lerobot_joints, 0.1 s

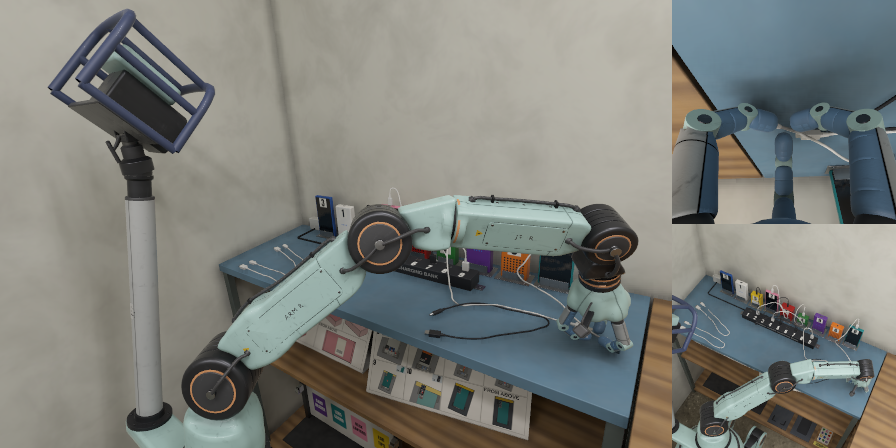R joints 54 38 53 25 70 -114, 464 -499 16, 29 -2 -96, 55 82 15, 15, tips 0 -15 132, 14 7 133, -13 8 133. Torso joints 69. Base. Camera -294 -567 527, 69 64 -34, 65 -75 -11
{"j1.pos": 54.1, "j2.pos": 38.4, "j3.pos": 53.4, "j4.pos": 24.7, "j5.pos": 70.2, "j6.pos": -113.9, "grip.pos": 10, "thumb_x.pos": 0.0, "thumb_y.pos": -15.3, "thumb_z.pos": 132.4, "index_x.pos": 13.5, "index_y.pos": 7.4, "index_z.pos": 132.7, "middle_x.pos": -13.5, "middle_y.pos": 7.6, "middle_z.pos": 132.6, "t1.pos": 69.3, "forward.pos": 0.0, "left.pos": 0.0, "turn_left.pos": 0.0}

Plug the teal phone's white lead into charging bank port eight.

{"j1.pos": 54.5, "j2.pos": 38.9, "j3.pos": 54.4, "j4.pos": 26.5, "j5.pos": 69.2, "j6.pos": -115.2, "grip.pos": 11, "thumb_x.pos": 0.0, "thumb_y.pos": -16.0, "thumb_z.pos": 132.3, "index_x.pos": 13.3, "index_y.pos": 7.4, "index_z.pos": 132.7, "middle_x.pos": -13.6, "middle_y.pos": 7.6, "middle_z.pos": 132.6, "t1.pos": 69.3, "forward.pos": 0.0, "left.pos": 0.0, "turn_left.pos": 0.0}
